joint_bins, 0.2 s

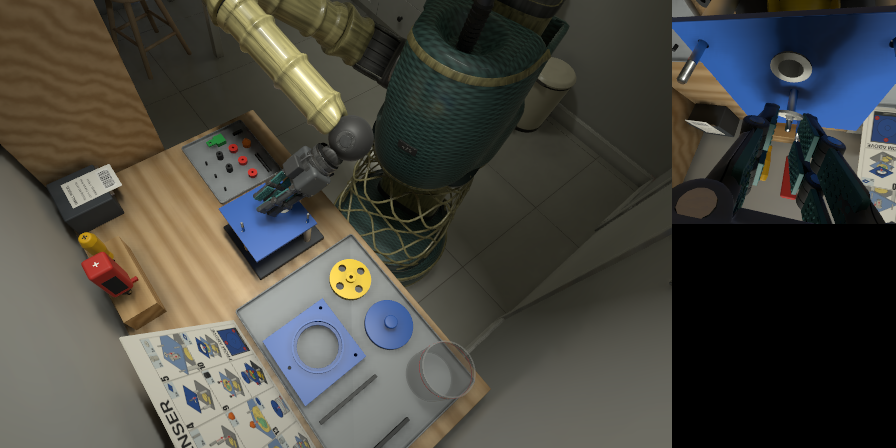R joints 133 35 66 133 77 96 -53, 621 -131 158, 62 -41 -67, 58 81 4, 22. Torso joints 472. Camera 916 192 879, -42 -22 -88, -60 80 9

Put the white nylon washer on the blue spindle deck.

128 126 127 129 126 129 130 47 128
